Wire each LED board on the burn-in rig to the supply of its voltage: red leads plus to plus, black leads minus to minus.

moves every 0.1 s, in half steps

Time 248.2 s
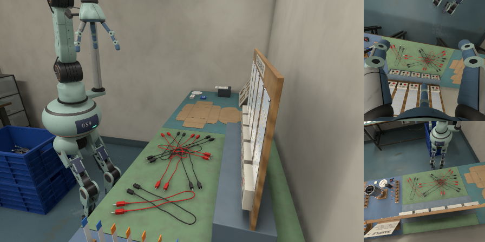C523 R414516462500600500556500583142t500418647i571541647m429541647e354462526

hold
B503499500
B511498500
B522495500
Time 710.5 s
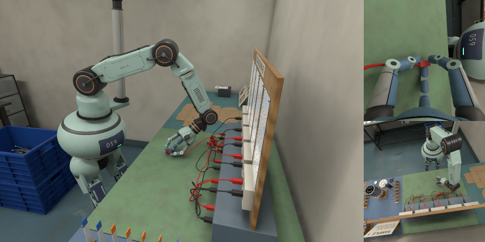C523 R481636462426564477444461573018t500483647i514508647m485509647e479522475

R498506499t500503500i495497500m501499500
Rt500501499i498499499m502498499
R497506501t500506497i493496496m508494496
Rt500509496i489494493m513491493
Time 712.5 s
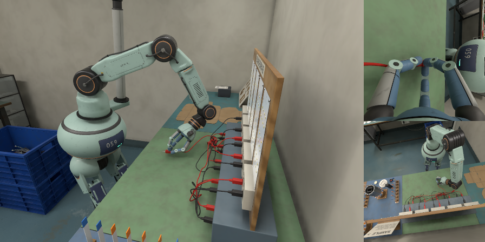C523 R482631458432563462430461560007t500486646i505503643m488509647e478518478

R505490463500464500500
R508488462499464502500
R506492466497464501500
R506498472498464499500t500505498
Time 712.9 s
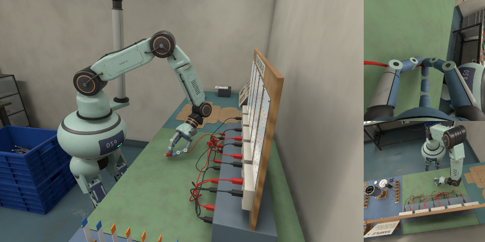C523 R484629450445562445417461539007t500486646i505503643m488509646e476514479

R505508481498464499500
R503516486497466501500
R500518494497470501500
R498516499500476500500m506494497
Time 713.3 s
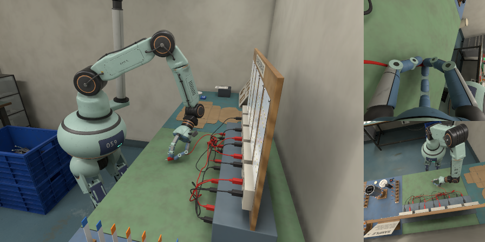C523 R485632447459561432410460518007t500487646i505503643m488509647e476513482

R497516501500486500500
R500514500
R500512500
R500508500m506494496
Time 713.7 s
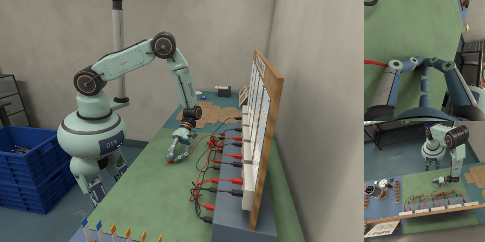C523 R485635447462561431409460514007t500487646i505503643m488509647e477515483

R500504500t500502499i502501501m504496498
Rt500498500i507504502m499498499
Rt500495500i511506503m496500500
Rt500495500m495501500
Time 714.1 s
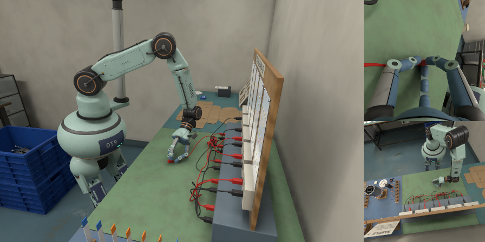C523 R485635447462561431409461515016t500483646i512507646m486508646e477516483

Rt500496500m495501500
Rt500498500m498501500
R500498500i501501500
R502492501t500501500
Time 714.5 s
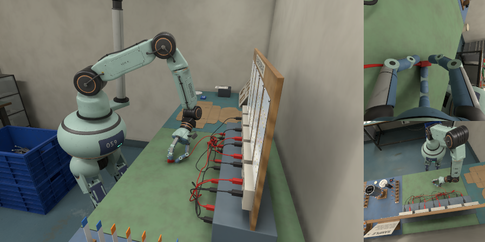C523 R485635447462561431409461515022t500480646i516509646m483510646e477515483

R507482505
R511476506
R509484505
hold
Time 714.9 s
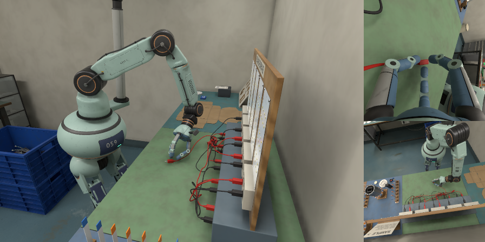C523 R487631448462562431409461515022t500481646i516509646m483510646e476513484

hold
hold
R503496499503514499500
R503494497503528497500
R504494495503532497500
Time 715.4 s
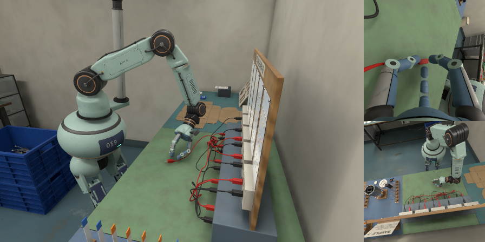C523 R487631448458563434410461521022t500481646i516509646m483510646e476513482

R504494495503534499500
R506496496503536499500
R505500498503534497500
R503504497503534497500
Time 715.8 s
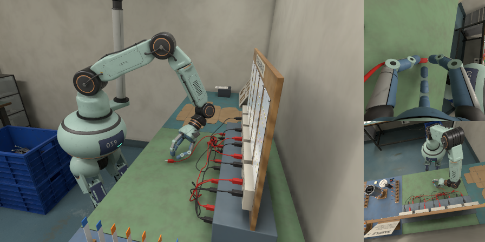C523 R487630448443565449418462543022t500481646i516509646m483510646e477516476

R503506497503534497500
R503506497503534497500
R501504496503532497500
R501502496501520498500
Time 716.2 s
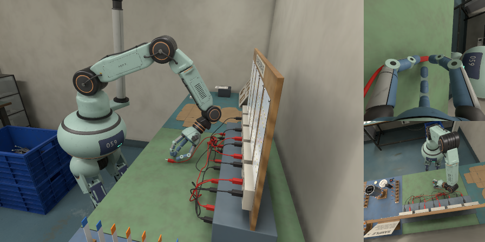C523 R488631448433567468432463563022t500481646i516509646m483510646e477519470

hold
R499502502500502500500
hold
hold
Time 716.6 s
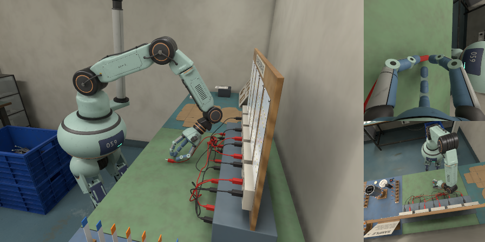C523 R488631448432567470434463565022t500481646i516509646m483510646e478520470

R500496496500512500500
R498492493500526500500
R499492491502532501500
R499492491502534501500
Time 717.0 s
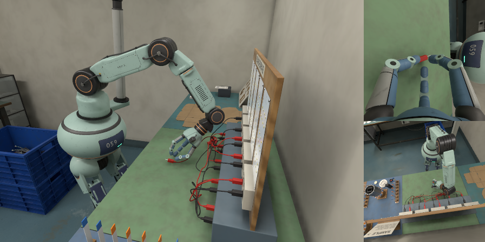C523 R488630447429567481445463575022t500481646i516509646m483510646e477521466

R498492493500532500500
R499492491498524499500
R498496493498512499500
hold
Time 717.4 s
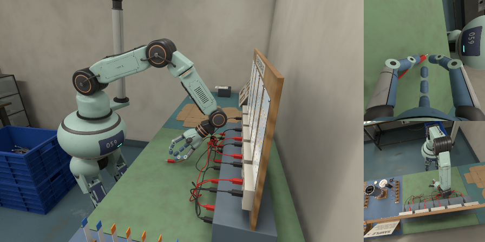C523 R487629445427568493458463583022t500481646i516509646m483510646e476521461

R500500500500502500500
hold
hold
R494496504501492492500
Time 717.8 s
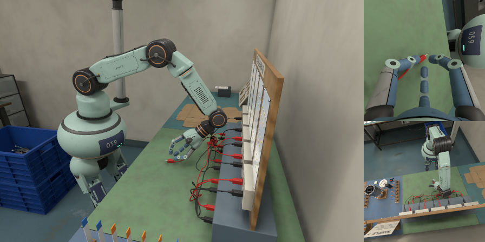C523 R487629445427568494460463584022t500481646i516509646m483510646e476521461

R488494508504486484500
R483504506502490488500
R479520499
R484528496
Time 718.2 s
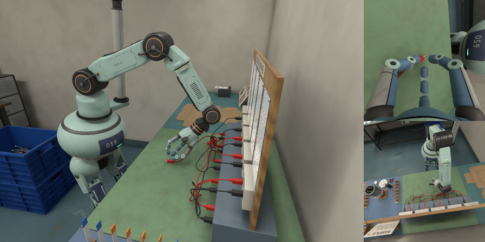C523 R484630446433573490451466580022t500481646i516509646m483510646e474515462

R490528498
R494522500
R496516500t500504500i496498500m504498500
R498510499
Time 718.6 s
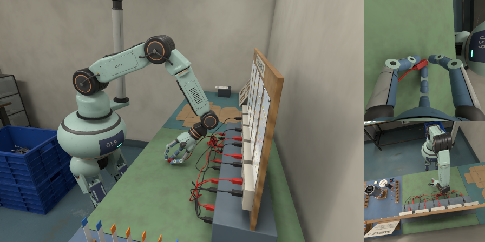C523 R482635446432573490451465580021t500482646i516509646m484509646e475518461

R500508500t500505500i496498500m504498500
R500506500501500498500t500504500i496497500m504497500
R499506502t500499501i496497500m500499500
Rt500501499i497498498m503497498
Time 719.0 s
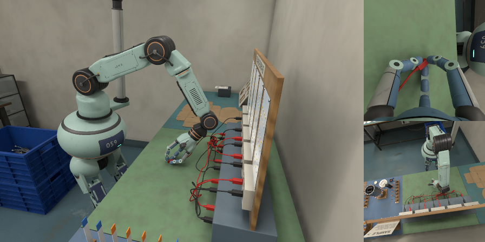C523 R482636446433574490451466580013t500487646i512507647m487509647e475518461

Rt500505498i493496496m508493495
R499506502t500509496i489495493m513490492
R499504502t500509496i490495494m514490492
R499496502m513489492
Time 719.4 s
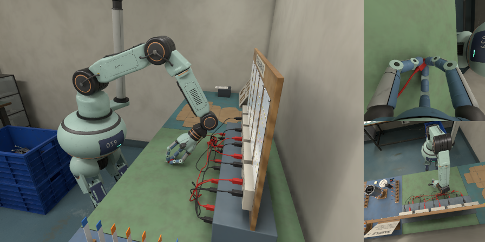C523 R482636446433574490451466580009t500488645i509505645m488509646e475519461

R502488501i492496495
R506478500t500507496i494498496m510490493
R508474501t500505498i496499498m508490495
R504482501
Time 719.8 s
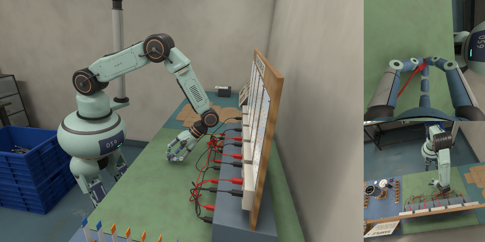C523 R483632446433574491451466580009t500488645i509505645m488509646e474516461

Ri495500498m508490494
Rt500506497i496500498
hold
hold
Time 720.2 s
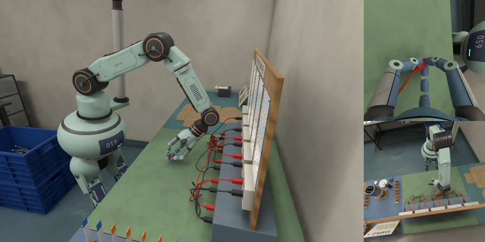C523 R483631446433574491451466580009t500487646i509505645m488508646e474515461

R493504502501494503500
R486510503501490503500
R483516504499490502500
R486516503499490502500i497499499m508490494
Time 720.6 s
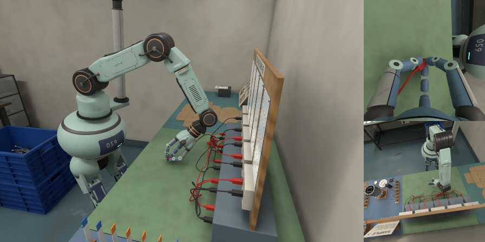C523 R481633446432573487447465577009t500487646i509505645m488508646e474516463

R491514501500492500500
R494510500500494500500t500505498i498499500m506493496
R497506501t500502499i499500500m502497499
R499502502t500499500i501501500m499501500
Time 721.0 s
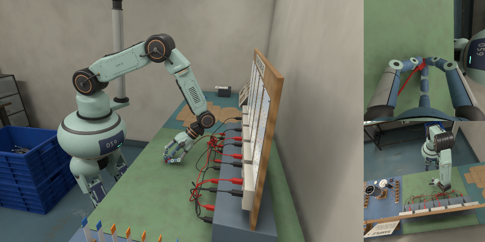C523 R479636447433572484444464575010t500487646i509505645m487508647e475517463

Rt500497500i503502500m497502500
Rt500497500i504502500
hold
Rt500498500
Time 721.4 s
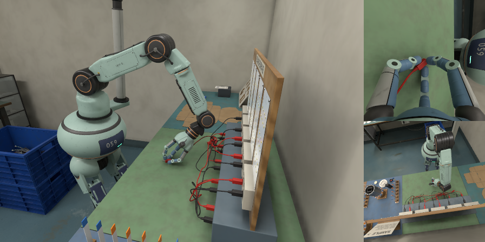C523 R479636447433572484444464575016t500484646i511507645m485510647e475517463

hold
hold
R500498500
R500496500t500499500
R500496500i501501500
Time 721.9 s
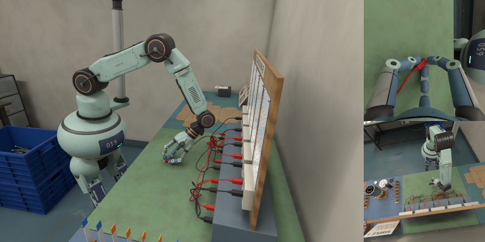C523 R479635447433572484444464575018t500483646i513507645m484510647e475516463

Ri502501501
Rt500499501i503502501m499499500
hold
R500500500499500502500i502501501
R504502500496502509500
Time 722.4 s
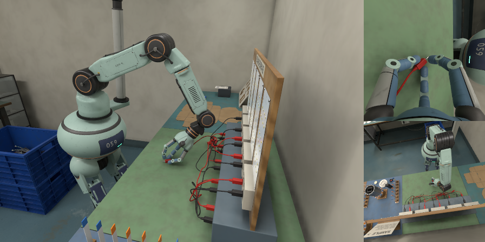C523 R479635447432572484444464575021t500481647i515509646m484509647e475516463

R508506501496504516500t500505500i497498501m505498500
R507508503498504512500i496497500
R502506501t500505500i495497500m505497500
R498506499t500499500i495497500m500499500
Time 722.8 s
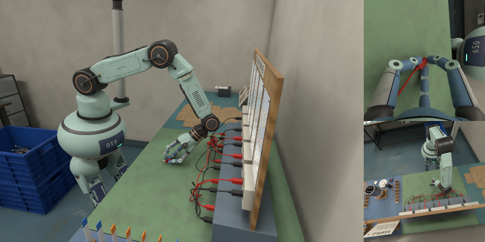C523 R481636447427566484449462577014t500486647i512507647m487509647e477522464

R498506499t500503498i495497497m506495496
Rt500507496i491495494m511492493
R499506502t500510496i489494492m514490491
Ri492496495
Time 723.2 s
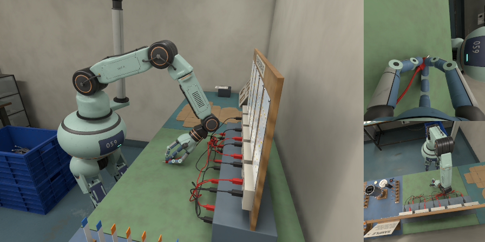C523 R481636447427566484449462577007t500488645i507504644m488509646e478523464

Ri495497497m513489492
R500498500t500508496
R500488500
R504478501t500507496i498499499m510489493
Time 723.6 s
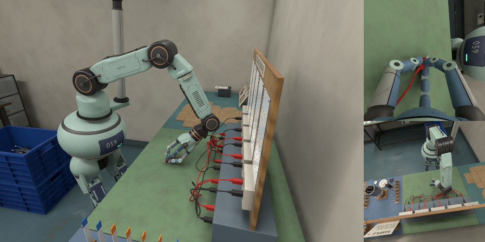C523 R481636447427566484449462577006t500488646i506503643m489509646e477522464

R507474503t500506497i500501501m508490494
R506482502i501501501
Rm508490494
R500498500499500502500
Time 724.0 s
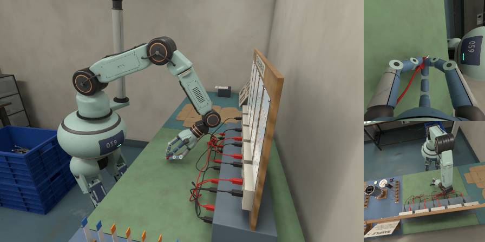C523 R482631447427566484449462577007t500487646i507504644m489508646e476519464

hold
hold
R499490502500484500500t500509495i498499499m510488492
R499478508499468502500t500514492i491495495m516484487
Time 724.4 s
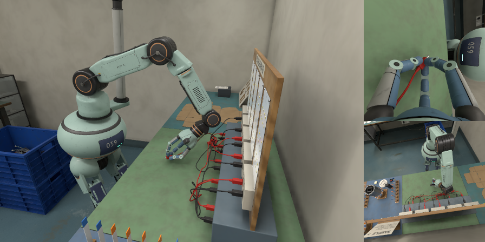C523 R482631447427566481445462574007t500487646i507504644m489508646e476519466

R503466516499464502500t500517490i488493492m519482484
R504458518499464502500m520482484
R507452522499462502500i491495494
R510448530497462501500m520481483
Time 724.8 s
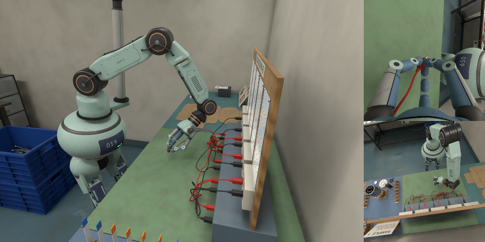C523 R483622450435565461427461556005t500488645i504503643m489508646e474509475

R513450533497464501500
R517452534499464502500t499517490i493496496
R519454535499464502500
R520456537497464501500
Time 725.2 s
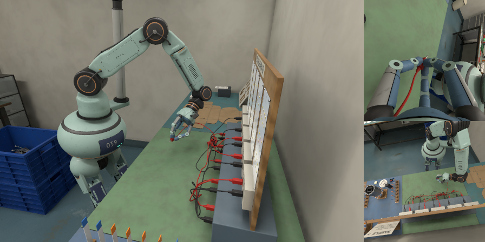C523 R487611457448564444415461535005t500488645i504503643m489508646e469500484

R524460539497464501500
R528464540497464501500t500516491i487492489m521487485
R530468539497464501500
R533468538497464501500
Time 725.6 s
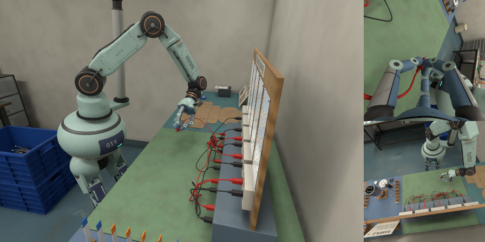C523 R493603466465563430408461511004t500488645i503502642m489508646e464494493

R535472539497464501500
R536474539497464501500
R539478538498464499500i488493492
R540480536498464499500
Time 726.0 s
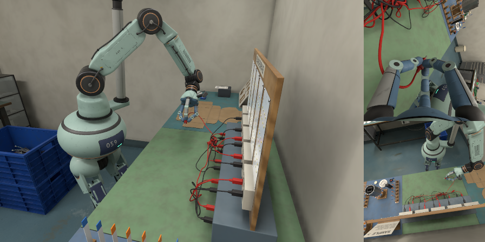C523 R502597474486561422409461486004t500488645i503502641m489509646e460491500

R541482533498464499500
R543484533498462499500
R547488533498462499500
R548490531498464499500t500517490i487492490m522485484
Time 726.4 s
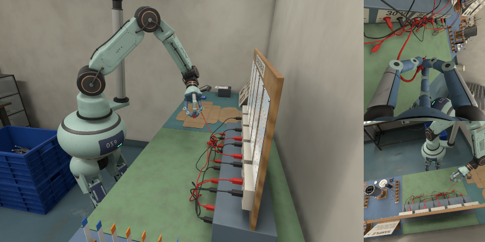C523 R511593481505560420415460465003t500488645i503502641m489509646e458489504

R549492529498464499500t500518490i486492489m523484483
R550494527498462499500t500521488i483490486m526483480
R550496525499462497500t500523486i481489484m528481477
R552498522499462497500
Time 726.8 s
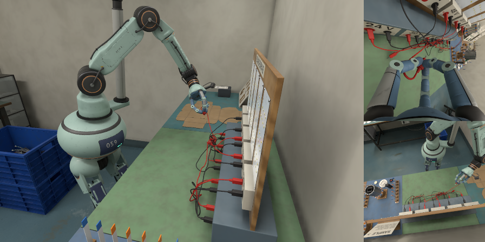C523 R524592488530559425430460441003t500489645i502502641m490509646e456489505

R552500520499464497500
R556502517499462497500
R555506514499462497500
R555506512499462497500
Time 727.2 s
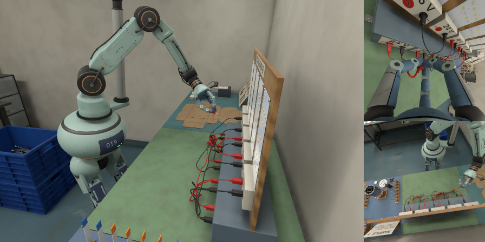C523 R536592492550558435448460424003t500489645i502502641m490509646e457489504

R557508508499462497500
R556510504499464497500
R556512500499462497500
R553512496499462497500
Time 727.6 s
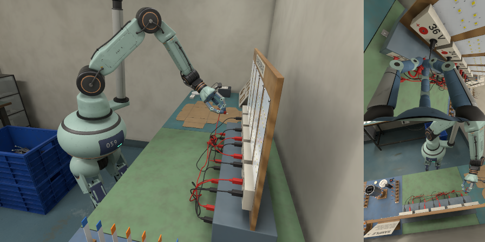C523 R549594494567556451471459414003t500489645i502502641m490509646e459491501

R545512493499464497500
R537512493500464496500
R527510491501462496500
R519506490501464498500
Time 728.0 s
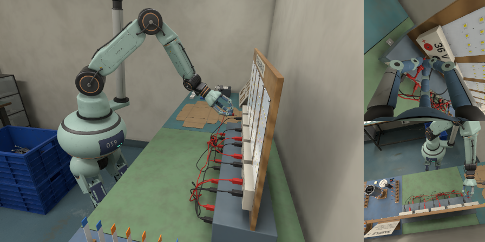C523 R558597493579554471495458409002t500489645i502502641m490509646e462492494

R509504493501478498500
hold
hold
R500498500500500500500
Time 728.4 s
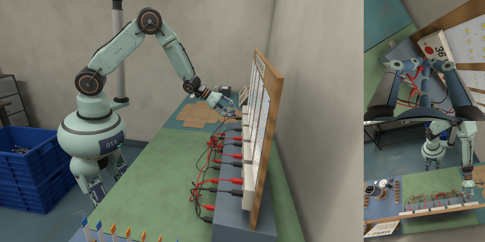C523 R560598493582554479503459409002t500489645i502502641m490509646e462491491

hold
hold
hold
hold
hold
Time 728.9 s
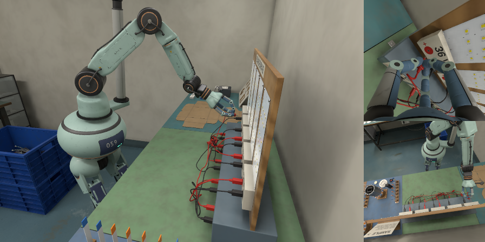C523 R560597493582554479503459409002t500489645i502502641m490509646e462491491

R502502501499500497500
R503504503497504486500
R507504509494506476500
R512504507494504481500
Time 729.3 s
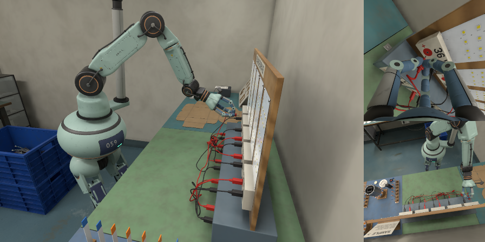C523 R561598494586544475496456410002t500489645i502502641m490509646e464495493

R515502499
R515500495
R517500496
R518502496
